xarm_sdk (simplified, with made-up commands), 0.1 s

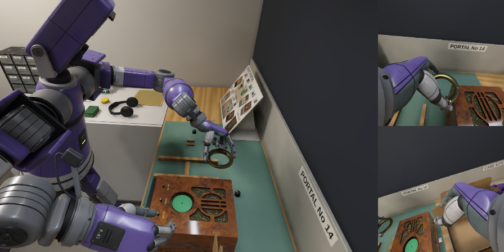R 420 -390 1254, 35 62 -71, 87 -50 -1, 17, tips 15 24 125, 15 69 126, 6 44 74, -10 40 66. L 564 -47 1103, 17 -59 -79, -96 -27 0, 62, tips 15 7 124, 15 -96 125, 7 -45 63, -10 -42 56. Base. Camera 483 -619 1641, -5 81 -58, 100 7 2
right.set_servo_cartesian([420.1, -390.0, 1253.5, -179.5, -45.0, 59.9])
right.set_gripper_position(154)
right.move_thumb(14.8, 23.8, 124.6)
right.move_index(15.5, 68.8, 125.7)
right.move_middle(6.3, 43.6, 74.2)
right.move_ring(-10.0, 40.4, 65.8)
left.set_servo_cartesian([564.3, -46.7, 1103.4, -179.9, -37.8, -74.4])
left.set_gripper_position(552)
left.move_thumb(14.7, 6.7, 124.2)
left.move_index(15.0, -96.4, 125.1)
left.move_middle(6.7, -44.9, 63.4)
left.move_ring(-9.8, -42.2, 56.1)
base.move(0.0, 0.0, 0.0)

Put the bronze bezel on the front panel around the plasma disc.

right.set_servo_cartesian([419.9, -390.1, 1253.9, -179.5, -45.0, 59.9])
right.set_gripper_position(155)
right.move_thumb(15.2, 23.8, 124.7)
right.move_index(15.3, 69.0, 125.7)
right.move_ring(-10.0, 40.4, 65.9)
left.set_servo_cartesian([528.7, -89.5, 1109.6, -179.9, -37.8, -76.0])
left.set_gripper_position(416)
left.move_thumb(15.3, -16.5, 126.4)
left.move_index(15.9, -73.4, 125.9)
left.move_middle(6.7, -44.4, 63.4)
left.move_ring(-9.8, -41.4, 56.5)
base.move(0.0, 0.1, 0.0)
